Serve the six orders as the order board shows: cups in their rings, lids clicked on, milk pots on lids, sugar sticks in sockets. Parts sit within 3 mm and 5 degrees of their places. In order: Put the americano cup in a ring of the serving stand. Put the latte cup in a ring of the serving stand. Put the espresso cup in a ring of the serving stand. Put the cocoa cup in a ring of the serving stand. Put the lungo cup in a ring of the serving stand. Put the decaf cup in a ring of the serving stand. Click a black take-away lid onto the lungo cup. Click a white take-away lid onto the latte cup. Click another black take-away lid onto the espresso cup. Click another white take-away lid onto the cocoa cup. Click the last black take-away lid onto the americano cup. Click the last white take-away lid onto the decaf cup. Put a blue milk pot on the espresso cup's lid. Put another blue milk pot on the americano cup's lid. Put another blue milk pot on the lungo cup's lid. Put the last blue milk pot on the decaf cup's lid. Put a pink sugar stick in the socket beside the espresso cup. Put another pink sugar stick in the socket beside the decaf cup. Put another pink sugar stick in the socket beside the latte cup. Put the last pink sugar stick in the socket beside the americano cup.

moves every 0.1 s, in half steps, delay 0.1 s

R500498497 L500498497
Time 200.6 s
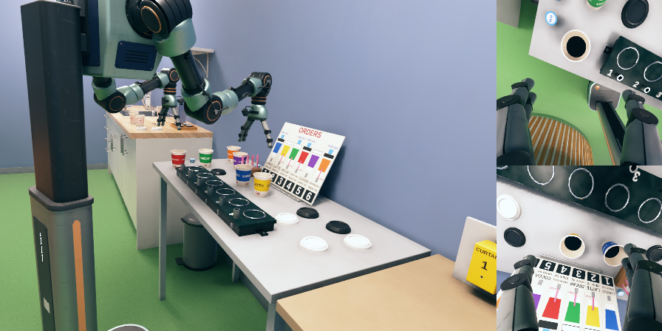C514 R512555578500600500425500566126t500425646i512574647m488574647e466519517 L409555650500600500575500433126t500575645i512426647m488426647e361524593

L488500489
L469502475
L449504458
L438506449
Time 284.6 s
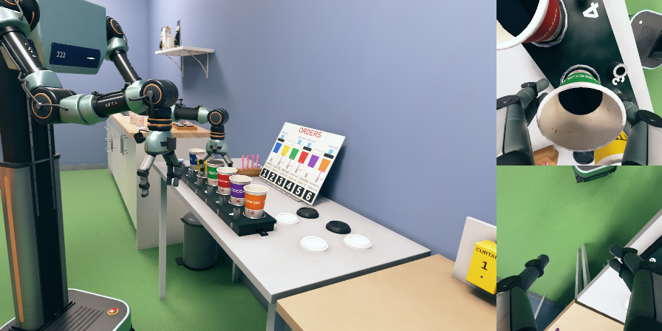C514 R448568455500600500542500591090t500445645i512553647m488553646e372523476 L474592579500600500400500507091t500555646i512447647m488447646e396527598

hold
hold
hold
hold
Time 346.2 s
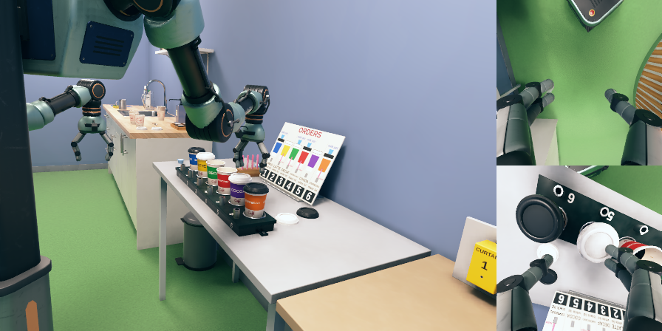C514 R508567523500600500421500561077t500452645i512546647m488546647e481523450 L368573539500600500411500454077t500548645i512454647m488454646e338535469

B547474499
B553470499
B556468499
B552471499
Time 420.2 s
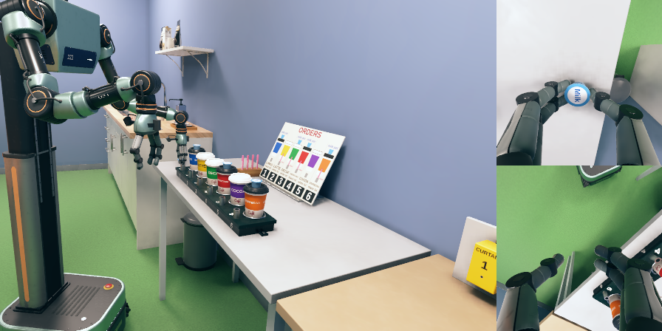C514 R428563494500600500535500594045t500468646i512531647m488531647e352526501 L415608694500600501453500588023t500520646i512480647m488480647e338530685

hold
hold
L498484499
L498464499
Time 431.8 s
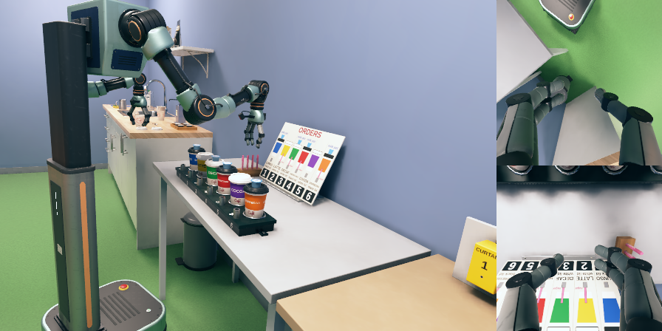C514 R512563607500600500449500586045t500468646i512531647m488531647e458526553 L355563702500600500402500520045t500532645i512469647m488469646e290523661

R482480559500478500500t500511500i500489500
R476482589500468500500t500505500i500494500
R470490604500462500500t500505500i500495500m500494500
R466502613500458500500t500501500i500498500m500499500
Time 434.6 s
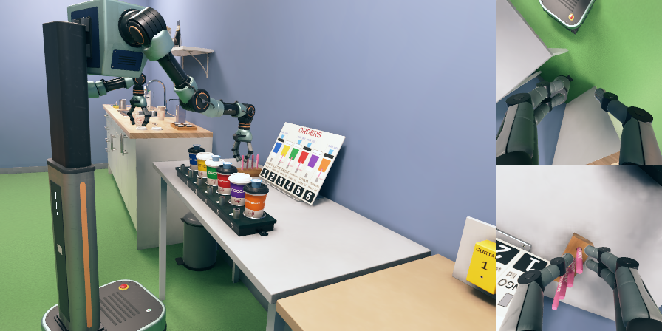C514 R500590647500600500414500551015t500483646i512515647m488516647e448519587 L355563702500600500402500520045t500532645i512469647m488469646e290523661

Rt500505500i500494500m500495500
Rt500505500i500494500m500494500
Rt500505500i500494500m500494500
Rt500501499i500499499m500499499
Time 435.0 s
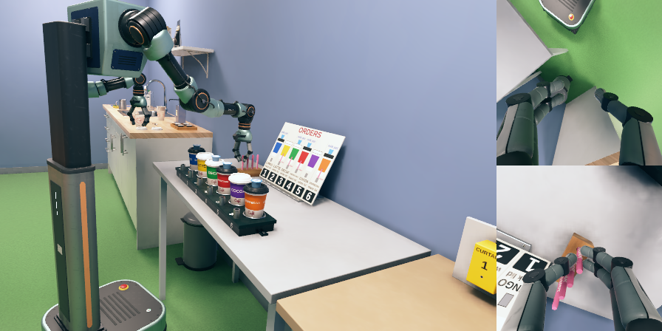C514 R500590647500600500414500551004t500489646i512509647m488511647e448519587 L355563702500600500402500520045t500532645i512469647m488469646e290523661

Rt500503498i500498498m500497498
hold
Rt500504499i500498500m500495499
Ri500498500
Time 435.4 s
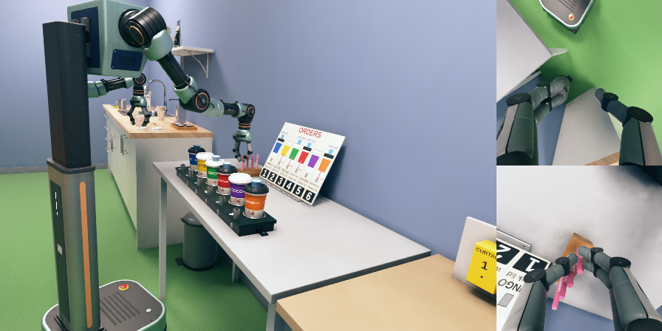C514 R500590647500600500414500551001t500490645i512506646m488511647e448519587 L355563702500600500402500520045t500532645i512469647m488469646e290523661

hold
Rm500495498
hold
hold
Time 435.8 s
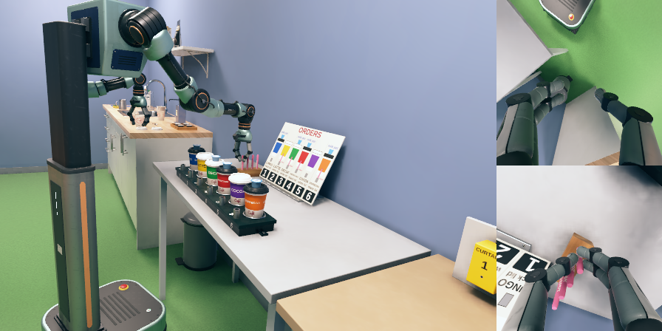C514 R500590647500600500414500551000t500490646i512504646m488511647e448519587 L355563702500600500402500520045t500532645i512469647m488469646e290523661

hold
R502498497
hold
hold
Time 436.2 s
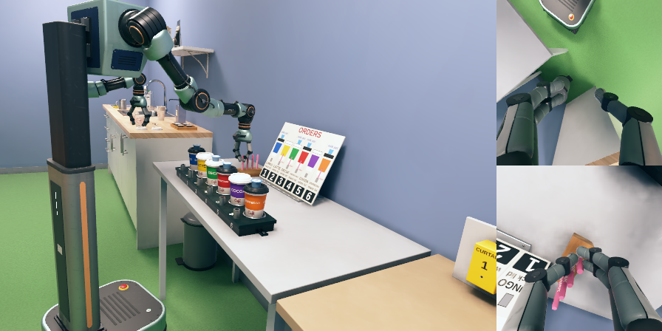C514 R500590647500600500414500551000t500490646i512504646m488510647e448519587 L355563702500600500402500520045t500532645i512469647m488469646e290523661

hold
R500488497
R500474497
R498454496
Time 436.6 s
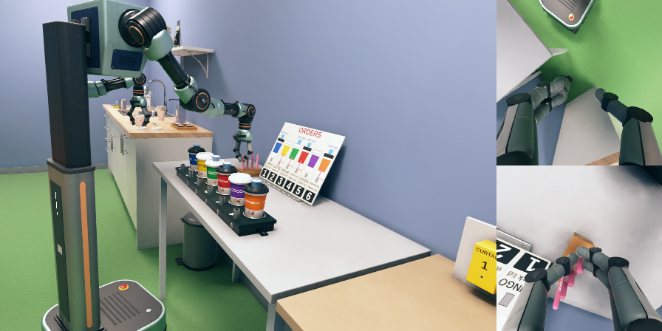C514 R500589647500600500414500551000t500490646i512504646m488510647e448519587 L355563702500600500402500520045t500532645i512469647m488469646e290523661

R498438496
R498418499
R497402500500496500500
R495392504500490500500
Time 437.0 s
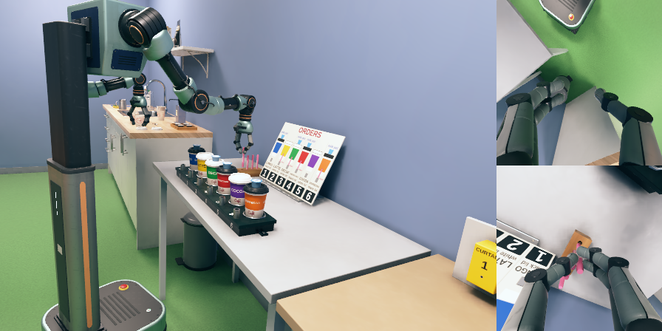C514 R500577647500600500414500551000t500490646i512504646m488510647e447520586 L355563702500600500402500520045t500532645i512469647m488469646e290523661

R493390507500484500500
R487396515500474500500
R483412520499464502500
R482442522499462502500
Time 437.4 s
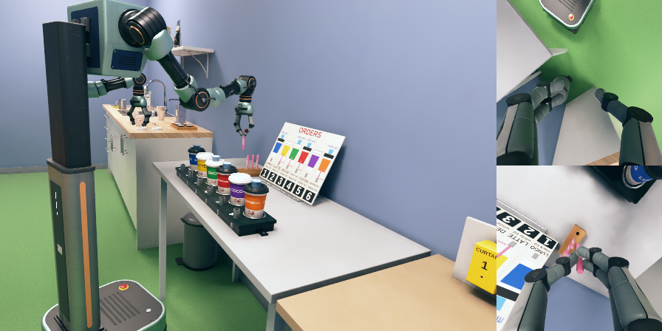C514 R499555649501600501408500540000t500490646i512504646m488510647e448517590 L355563702500600500402500520045t500532645i512469647m488469646e290523661

R486472520500466500500
R490490510500478500500
R496496502
hold
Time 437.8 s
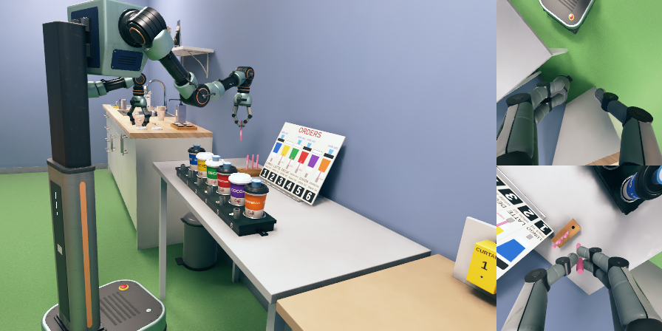C514 R496548653500600500402500518000t500490646i512504646m488510647e447514594 L355563702500600500402500520045t500532645i512469647m488469646e290523661

hold
B500500498
B501501493
B502501485
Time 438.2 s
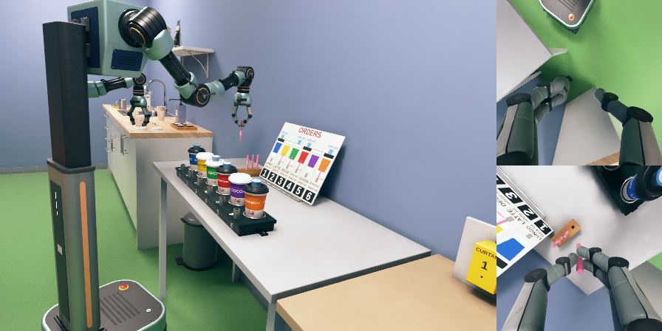C514 R496548653500600500402500518000t500490646i512504646m488510647e447514594 L355563702500600500402500520045t500532645i512469647m488469646e290523661

B503502475
B504503467
B505504459
B506504451
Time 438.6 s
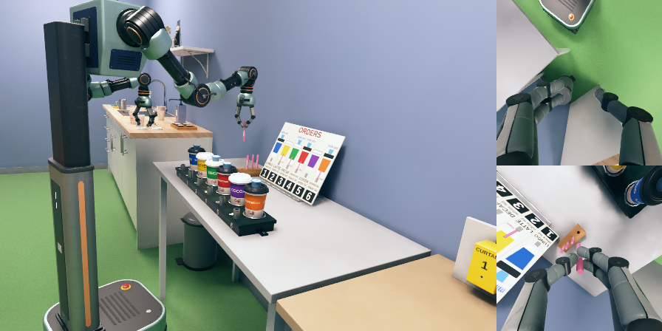C514 R501548645500600500403500524000t500490646i512504646m488510647e449514590 L364563704500600500404500526045t500532645i512469647m488469646e296523666

B507504443
B508505438
B509506432
B509506426
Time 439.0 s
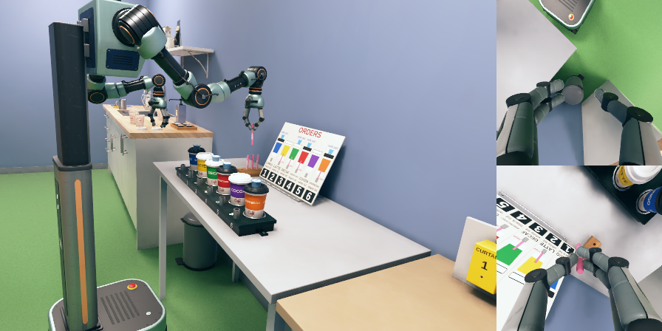C514 R511548625500600500408500539000t500490646i512504646m488510647e451514579 L385563704500600500409500541045t500532645i512469647m488469646e312523678

B509506423
B510507417
B511507415
B511507415
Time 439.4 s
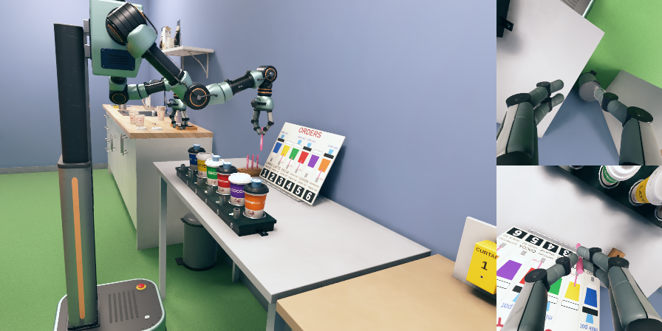C514 R520548595500600500419500558000t500490646i512504646m488510647e451514563 L414563700500600500420500560045t500532645i512469647m488469646e337523690

B511507412
B511507412
B511506414
B511506417
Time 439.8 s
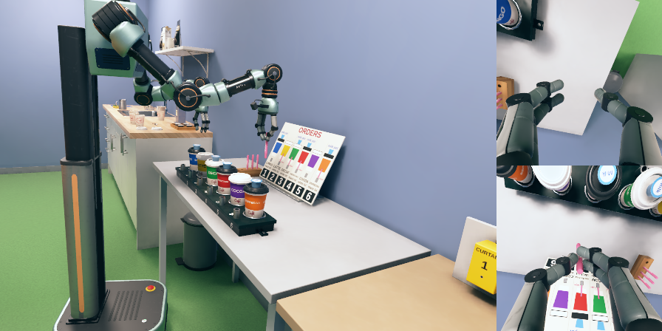C514 R521548559500600500436500577000t500490646i512504646m488510647e447514545 L445563687500600500438500578045t500532645i512469647m488469646e368523697

B510507417
B509507423
B509506427
B509505429
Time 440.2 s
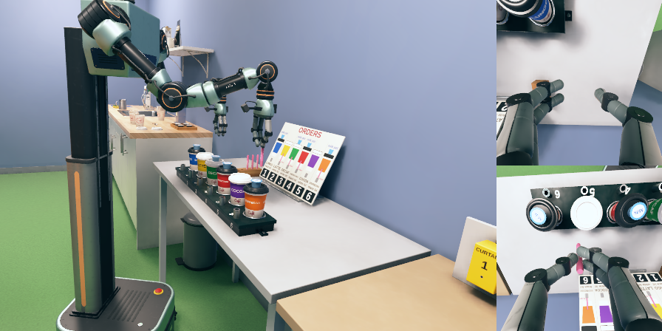C514 R515548526500600501455500589000t500490646i512504646m488510647e439514530 L470563668500600500457500590045t500532645i512469647m488469646e397523696

B508505435
B507505441
B506505449
B505504456
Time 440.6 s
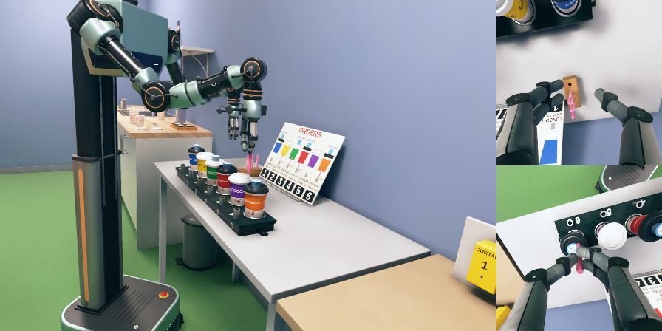C514 R504548501500600501473500596000t500490646i512504646m488510647e430514520 L487563649500600500475500597045t500532645i512469647m488469646e421523690

B504503465
B504502473
B503501483
B501501491
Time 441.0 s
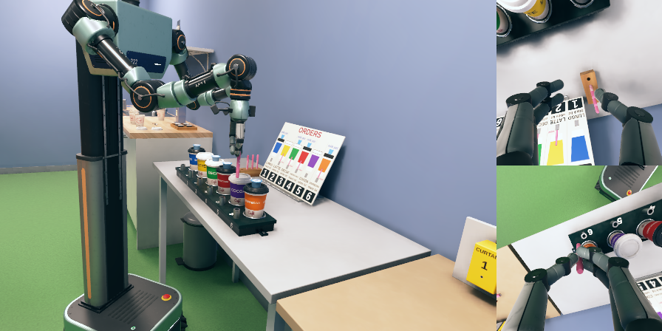C514 R496548489500600500483500599000t500490646i512504646m488510647e424514514 L494563638500600500485500599045t500532645i512469647m488469646e433523685

hold
hold
R497498502500498500500
R501502509500486500500
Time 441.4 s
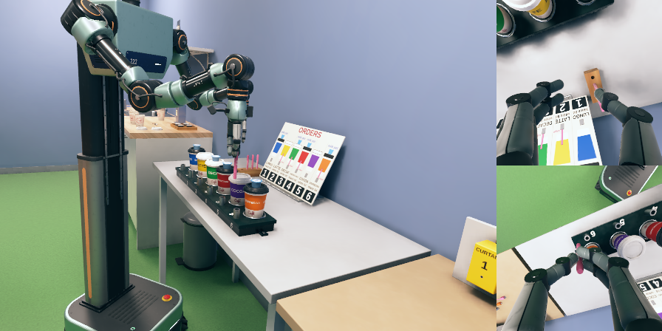C514 R494548487500600500485500599000t500490646i512504646m488510647e423514514 L496563636500600500487500599045t500532645i512469647m488469646e435523684

R507510517500472500500
R510532525500462500500
R511556526500460500500
R509578523500468500500
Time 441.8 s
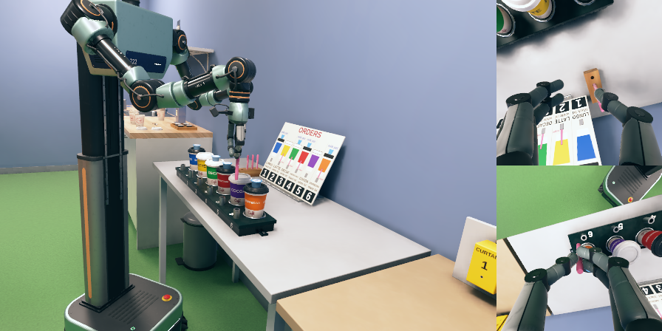C514 R496551490500600500469500595000t500490646i512504646m488510647e424514516 L496563636500600500487500599045t500532645i512469647m488469646e435523684

R502586513499480498500
R499580506499490498500
R498556501499496498500
R497528500
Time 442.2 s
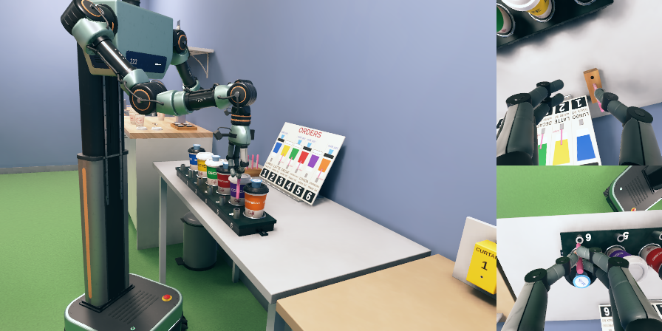C514 R498567493500600500453500588000t500490646i512504646m488510647e422516519 L496563636500600500487500599045t500532645i512469647m488469646e435523684

hold
R497498500
R497498500
R497500500
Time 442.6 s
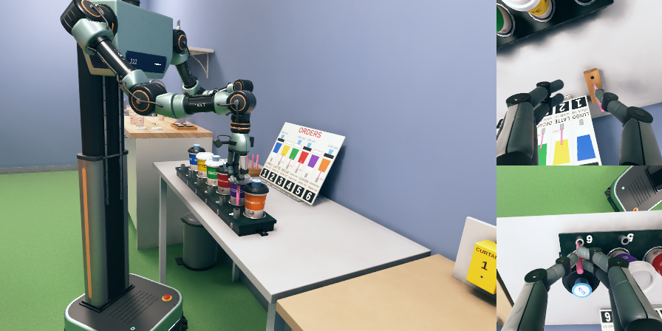C514 R498571493500600500453500588000t500490646i512504646m488510647e422516519 L496563636500600500487500599045t500532645i512469647m488469646e435523684

R497508502
R496518505
R496522505
R497522502
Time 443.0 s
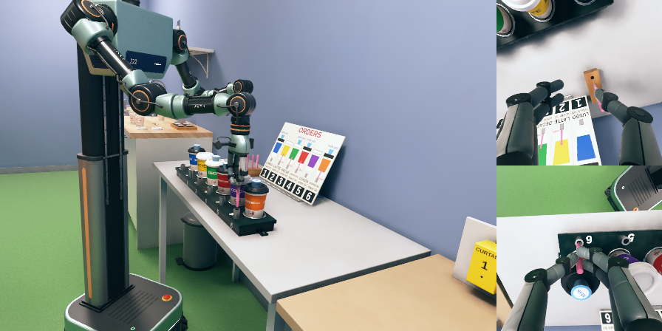C514 R498573494500600500453500588000t500490646i512504646m488510647e422517519 L496563636500600500487500599045t500532645i512469647m488469646e435523684

R497524500
R497526500
R497526500502500499500
R496522498
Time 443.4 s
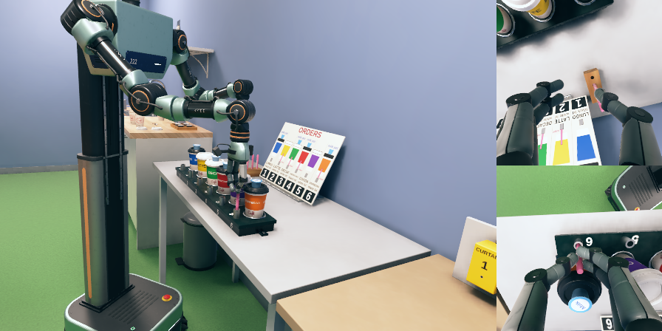C514 R498579494500600500453500588000t500490646i512504646m488510647e422517519 L496563636500600500487500599045t500532645i512469647m488469646e435523684

R497514495
R497504492
R497500495
hold
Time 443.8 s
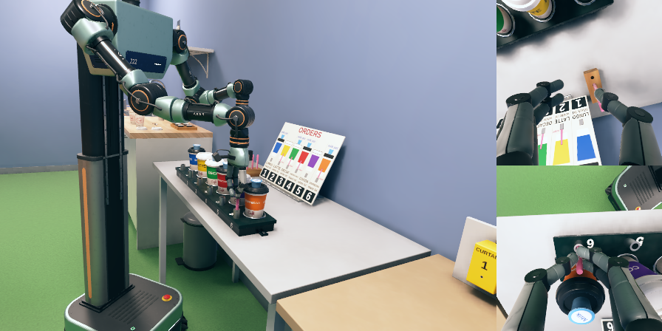C514 R498582494500600500453500588000t500490646i512504646m488510647e422516518 L496563636500600500487500599045t500532645i512469647m488469646e435523684

hold
Rt500501499m500498499
Rt500499500m500499500
Rt500498500i500502500m500501500
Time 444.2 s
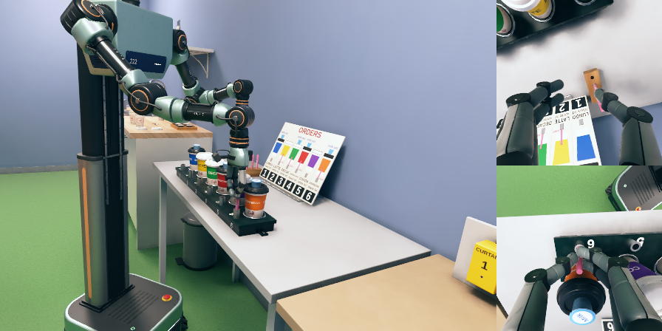C514 R498582494500600500453500588000t500490646i512504646m488510647e422516518 L496563636500600500487500599045t500532645i512469647m488469646e435523684

Rt500497500i500503500m500503500
Rt500496500i500505500m500504500
Rt500493500i500511501m500508500
Rt500492500i500513501m500508500
